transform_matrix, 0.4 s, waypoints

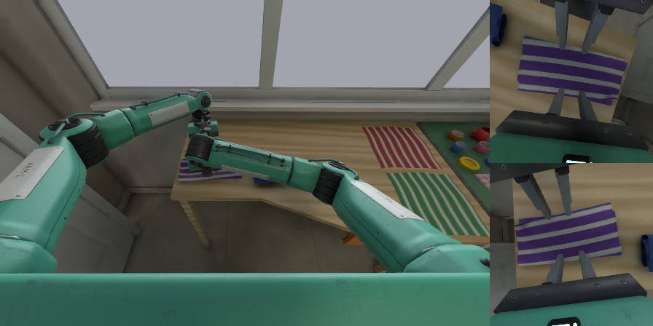R 563 130 794, 34 3 -94, 13 -99 1, 31. L 658 154 792, -33 -5 -94, -13 99 0, 29. Base. Head 0 52. Camera 131 2 1396, 61 0 -79, 0 -100 0
right matrix: 0.930 0.130 0.344 0.563 0.127 -0.991 0.032 0.130 0.345 0.014 -0.938 0.794; gripper: 0.031
left matrix: -0.934 -0.134 -0.332 0.658 -0.125 0.991 -0.049 0.154 0.335 -0.004 -0.942 0.792; gripper: 0.029
base: 0.000 0.000 0.000
head: -0.002 0.907

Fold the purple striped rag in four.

right matrix: 0.932 0.086 0.352 0.565 0.086 -0.996 0.017 0.141 0.352 0.015 -0.936 0.785
left matrix: -0.937 -0.075 -0.341 0.650 -0.068 0.997 -0.032 0.146 0.343 -0.007 -0.939 0.783
